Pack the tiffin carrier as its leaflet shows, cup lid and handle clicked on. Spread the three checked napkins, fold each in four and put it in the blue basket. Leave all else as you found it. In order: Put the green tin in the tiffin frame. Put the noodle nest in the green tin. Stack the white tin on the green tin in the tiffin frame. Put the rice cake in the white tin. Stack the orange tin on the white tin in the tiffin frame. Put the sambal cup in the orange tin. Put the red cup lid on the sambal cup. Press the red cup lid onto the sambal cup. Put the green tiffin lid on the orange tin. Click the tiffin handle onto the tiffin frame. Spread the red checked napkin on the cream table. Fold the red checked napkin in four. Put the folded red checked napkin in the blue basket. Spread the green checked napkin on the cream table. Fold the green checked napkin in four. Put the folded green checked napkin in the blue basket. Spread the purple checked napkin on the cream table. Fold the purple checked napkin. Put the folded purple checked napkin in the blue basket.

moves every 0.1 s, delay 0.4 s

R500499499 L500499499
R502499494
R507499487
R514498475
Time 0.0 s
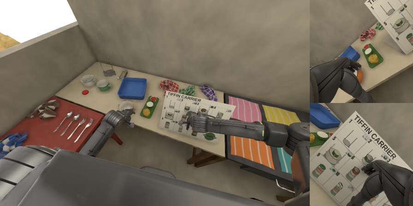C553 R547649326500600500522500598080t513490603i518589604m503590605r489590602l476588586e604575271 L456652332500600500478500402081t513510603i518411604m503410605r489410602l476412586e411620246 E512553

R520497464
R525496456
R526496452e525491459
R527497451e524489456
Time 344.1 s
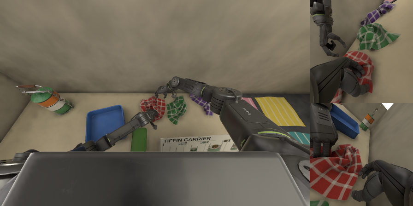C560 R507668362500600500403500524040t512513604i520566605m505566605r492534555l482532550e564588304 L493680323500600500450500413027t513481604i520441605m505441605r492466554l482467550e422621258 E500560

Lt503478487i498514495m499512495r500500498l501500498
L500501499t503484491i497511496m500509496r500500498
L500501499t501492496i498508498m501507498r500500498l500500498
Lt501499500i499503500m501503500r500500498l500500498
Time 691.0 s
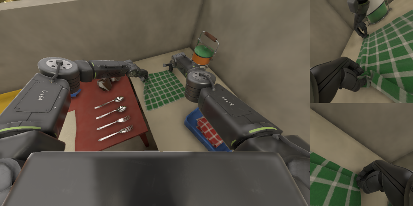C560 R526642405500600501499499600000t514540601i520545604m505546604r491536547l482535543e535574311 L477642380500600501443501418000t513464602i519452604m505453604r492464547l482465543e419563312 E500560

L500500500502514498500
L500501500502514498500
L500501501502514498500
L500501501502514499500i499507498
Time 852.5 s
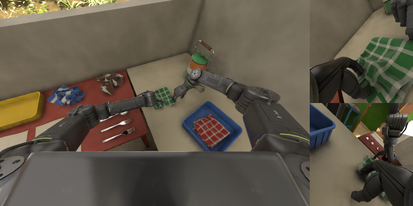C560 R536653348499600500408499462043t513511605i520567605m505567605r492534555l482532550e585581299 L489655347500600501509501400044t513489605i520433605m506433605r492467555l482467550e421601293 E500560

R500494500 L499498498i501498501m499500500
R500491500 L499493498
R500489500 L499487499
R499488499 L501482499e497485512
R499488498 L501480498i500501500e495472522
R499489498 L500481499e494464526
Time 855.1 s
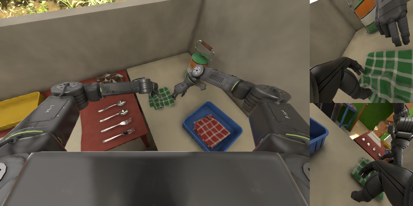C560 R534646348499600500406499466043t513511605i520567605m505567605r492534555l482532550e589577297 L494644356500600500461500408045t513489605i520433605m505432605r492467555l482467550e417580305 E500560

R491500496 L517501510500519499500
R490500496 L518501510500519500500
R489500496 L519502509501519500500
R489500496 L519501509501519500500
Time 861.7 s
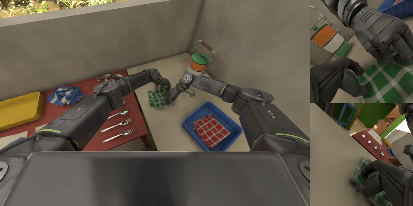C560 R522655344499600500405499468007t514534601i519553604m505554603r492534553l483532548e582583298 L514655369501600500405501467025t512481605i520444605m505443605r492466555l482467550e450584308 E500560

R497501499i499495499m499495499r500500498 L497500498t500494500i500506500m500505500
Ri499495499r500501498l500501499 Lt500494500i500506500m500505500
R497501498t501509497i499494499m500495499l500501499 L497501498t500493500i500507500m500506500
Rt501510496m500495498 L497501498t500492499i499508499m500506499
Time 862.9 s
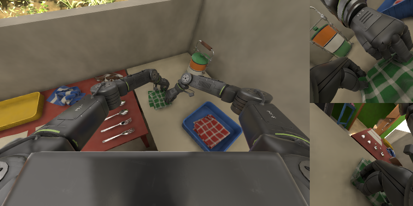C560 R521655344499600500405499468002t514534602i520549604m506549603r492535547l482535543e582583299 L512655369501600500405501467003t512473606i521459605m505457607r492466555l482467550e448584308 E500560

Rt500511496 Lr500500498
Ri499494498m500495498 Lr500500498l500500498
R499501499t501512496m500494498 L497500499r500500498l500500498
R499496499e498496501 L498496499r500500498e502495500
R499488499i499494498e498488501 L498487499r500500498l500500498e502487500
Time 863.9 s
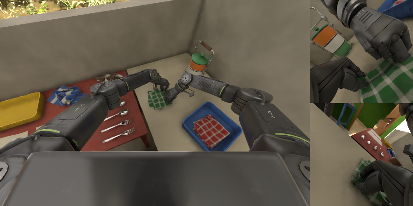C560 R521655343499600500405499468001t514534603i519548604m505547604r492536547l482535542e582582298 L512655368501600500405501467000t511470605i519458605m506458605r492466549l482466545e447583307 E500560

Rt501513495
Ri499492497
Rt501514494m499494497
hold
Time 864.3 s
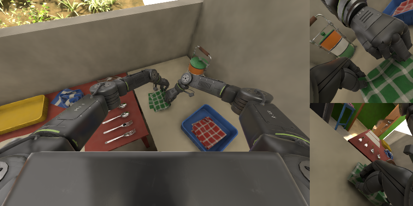C560 R521656344499600500405499468001t514534603i519548605m505547604r492536547l482535542e582583299 L512655368501600500405501467000t511470605i519458605m506458605r492465547l482465543e448585308 E500560

hold
R499492498 L498491497
R498485498 L497484497
R498479498 L496478497
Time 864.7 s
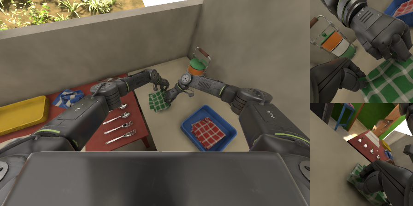C560 R521656343499600500405499468001t514534603i519548605m505547604r492536547l482535542e582583298 L512655368501600500405501467000t511470605i519458605m506458605r492464547l482465543e448585307 E500560

R498477498 L496477497500501500500
R498477497 L497477497
R498477497 L497477497
R497477497 L498476497
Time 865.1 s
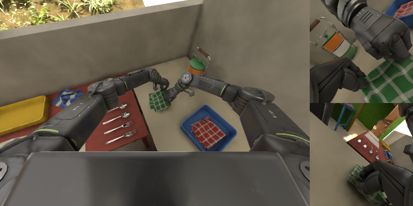C560 R520652343499600500405499468001t514534603i519548605m505547604r492536547l482535542e583582298 L512652368501600500406501467000t511470605i518458605m506458605r492464547l482465543e444583308 E500560

R497477498 L497476497
R497477497 L497476497
R497476497 L496477497
R498477497 L497477497e491486504
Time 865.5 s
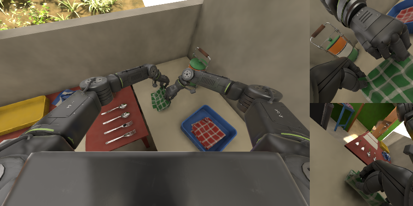C560 R520644343499600500405499468001t514534603i519548605m505547604r492536547l482535542e586578298 L511644367501600500405500468000t511470605i518458605m506458605r492464547l482465543e439579310 E500560

R498477497 L497477497
R497477497e503487503 L497476497
R497477497 L498476497
R499476498 L498476498
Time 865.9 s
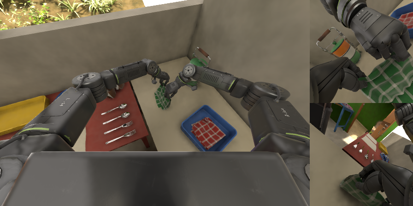C560 R519637342499600500405499468001t514534603i519548605m505547604r492536547l482535542e588575299 L510637367501600500405501468000t511470605i518459605m506458606r492464547l482465543e435575311 E500560

R501475498 L500476498
R502474498 L502475498
R502475499 L502474498
R502475499 L502474499
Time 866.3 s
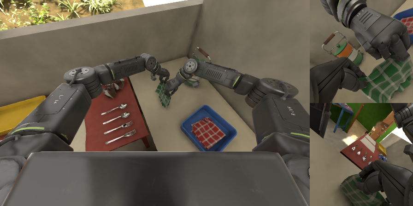C560 R518629342499600500405499468001t514534603i519548605m505547604r492536547l482535542e590571299 L510629366501600500405500468000t511470605i518459605m506458606r492464547l482465543e432571313 E500560

R502476499 L502475499
R501483499 L501483499
R500490498 L500490499
hold
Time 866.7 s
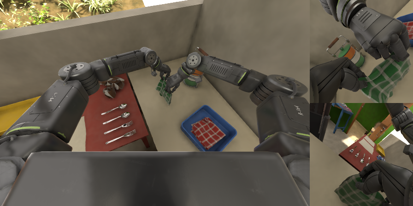C560 R519621342499600500405499468001t514534603i519548605m505547604r492536547l482535542e591568299 L511621366501600500405501468000t511470605i518459605m506458606r492464547l482465543e431567313 E500560

hold
hold
hold
hold
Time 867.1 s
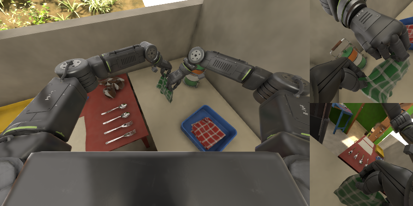C560 R520617342499600500405499468001t514534603i519548605m505547604r492536547l482535542e592566299 L511617366501600500405501468000t511470605i518459605m506458606r492464547l482465543e431565314 E500560

hold
hold
hold
hold
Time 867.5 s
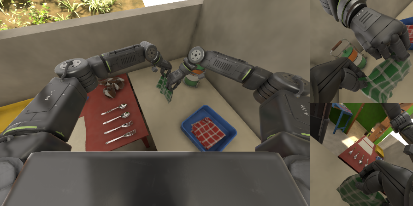C560 R520617342499600500405499468001t514534603i519548605m505547604r492536547l482535542e592566299 L511617366501600500405501468000t511470605i518459605m506458606r492464547l482465543e431565314 E500560

hold
hold
hold
hold
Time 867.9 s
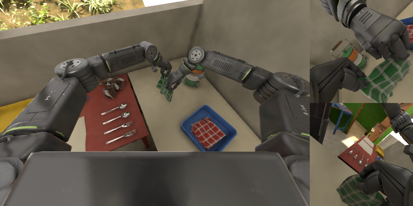C560 R520617342499600500405499468001t514534603i519548605m505547604r492536547l482535542e592566299 L511617366501600500405500468000t511470605i518459605m506458606r492464547l482465543e431565314 E500560

hold
hold
hold
hold
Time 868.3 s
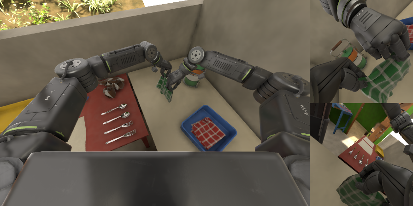C560 R520617342499600500405499468001t514534603i519548605m505547604r492536547l482535542e592566299 L511617366501600500405500468000t511470605i518459605m506458606r492464547l482465543e431565314 E500560

R494496494500503500500 L496496494501503500500
R488494489501506500500 L494494489501506500500
R484491484501509500500 L491491486500509500500
R482491482500510500500 L491490484500510500500
R482490482500510500500e502494500 L490490485500510500500
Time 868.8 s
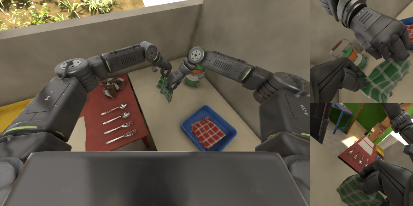C560 R519616341499600500405499470001t514534603i519548605m505547604r492536547l482535542e592566299 L510616366501600500405501470000t511470605i518459605m506458605r492464547l482465543e430565314 E500560

R482491483500510500500e501493501 L491491485500510500500
R482490483500510500500e501492501 L491491485500509500500
R482491483500510500500 L491491485500509500500
R482490483500510500500 L491491484500510500500
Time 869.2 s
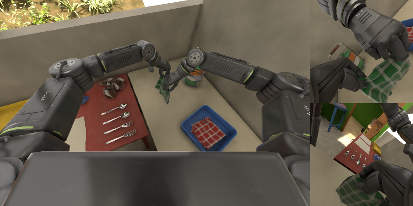C560 R514614337499600500402499479001t514534603i520548605m505547604r492536547l482535542e594565298 L508614362500600500402501479000t511470605i518459605m506458605r492464547l482465543e426564313 E500560

R482491483500509500500 L491491484500510500500
R482492482500510501500 L490493483499510500500e489497497
R481494481500510501500 L490494481499510500500
R481495480500511501500 L491496480499511500500
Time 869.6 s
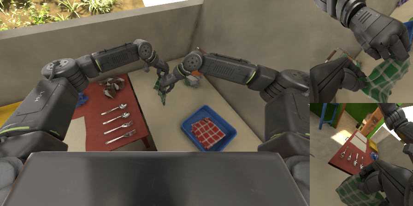C560 R508611331500600501400500491001t514534603i520548605m505547604r492536547l482535542e594562298 L505611357501600501401501490000t511470605i518459605m506458605r492464547l482465543e422564312 E500560

R481496479500510500500 L491496479500511500500
R481496479500510500500 L491496479500511500500
R481497480500510500500 L490496479500511500500
R481496480500511500500 L491497479500511500500
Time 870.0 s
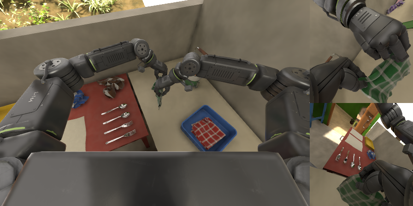C560 R502609326499600501400499502001t513534603i520548605m505547604r492536547l482535542e594561299 L502609351501600500400501501000t511470605i518459605m506458605r492464547l482465543e418563311 E500560

R481497480500511500500 L491497479500511500500
R482496480500511500500 L491497479500511500500
R482497481500510501500e486502508 L492496480499510500500
R487497486500507501500e490501506 L494497486499507500500
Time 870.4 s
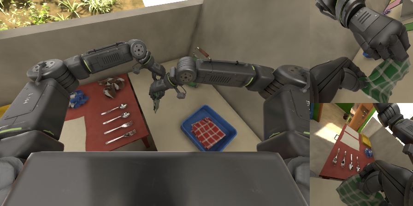C560 R496608319500600501401500514001t513534603i520548605m505547604r492536547l482535542e591561301 L499608345501600500401501514000t511470605i518459605m506458605r492464547l482465543e414563310 E500560

Re494498504 L497498492
hold
hold
R500499499500500500500
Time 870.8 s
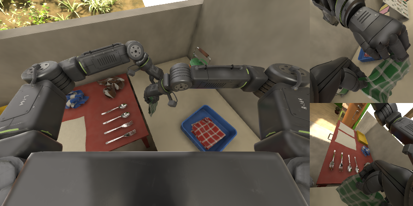C560 R490607314499600501403499526001t513534603i520548605m505547604r492536547l482535542e587561304 L497607339501600500403501525000t511470605i518459605m506458605r492464547l482465543e411564309 E500560

hold
hold
hold
hold
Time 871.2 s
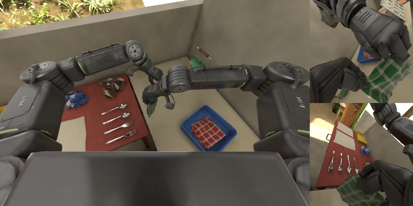C560 R489607313499600501404499527001t513534603i520548605m505547604r492536547l482535542e587561304 L496607338501600500404501526000t511470605i518459605m506458605r492464547l482465543e411563308 E500560

R501500498 L501500500
hold
hold
L500500499
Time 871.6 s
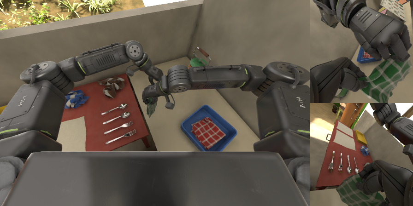C560 R489607313499600501404499527001t513534603i520548605m505547604r492536547l482535542e587560304 L496607338501600500404501526000t511470605i518459605m506458605r492464547l482465543e411563308 E500560

R500500499
hold
hold
hold
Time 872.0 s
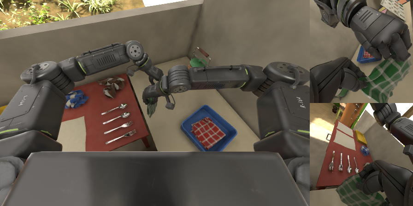C560 R490607313499600501404499527001t513534603i520548605m505547604r492536547l482535542e587561304 L497607338501600499404501526000t511470605i518459605m506458605r492464547l482465543e411564309 E500560

hold
B501500493
B502499482
B503498468
B504498456
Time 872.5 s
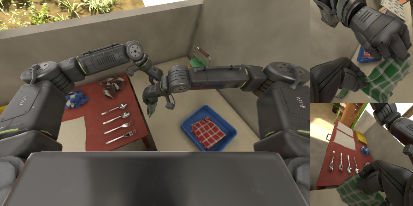C560 R490607313499600501404499527001t513534603i520548605m505547604r492536547l482535542e587561304 L497607338501600499404501526000t511470605i518459605m506458605r492464547l482465543e411564309 E500560

B505498445
B506497437
B507496430
B508496425
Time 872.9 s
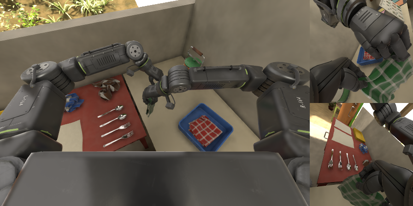C560 R490607313499600501404499527001t513534603i520548605m505547604r492536547l482535542e588561304 L497607338501600499404501526000t511470605i518459605m506458605r492464547l482465543e412564309 E500560

B508496423
B507496423
B507496426
B507496431
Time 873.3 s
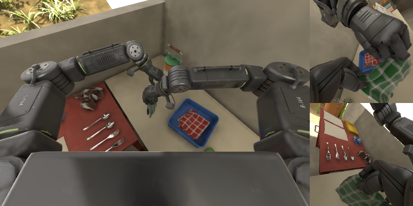C560 R490607313499600501404499527001t513534603i520548605m505547604r492536547l482535542e587561304 L497607338501600499404501526000t511470605i518459605m506458605r492464547l482465543e412564309 E500560

B506497438
B505497447
B504498458
B503499470
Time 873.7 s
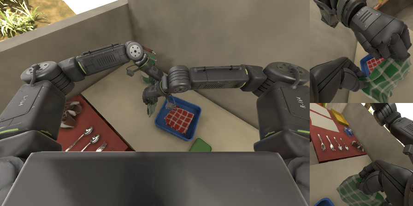C560 R490607313499600501404499527001t513534603i520547605m505547604r492536547l482535542e585561306 L497607338501600500404501526000t511470605i518459605m506458605r492464547l482465543e409564306 E500560

B502499483
hold
hold
hold
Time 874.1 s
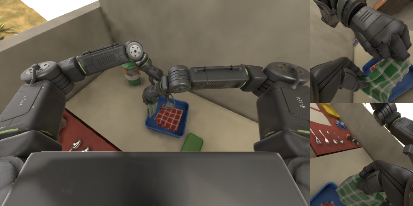C560 R489607313499600501404499527001t513534603i520547605m505547604r492536547l482535542e586561304 L496607338501600499404501526000t511470605i518459605m506458605r492464547l482465543e410564308 E500560

hold
hold
hold
hold
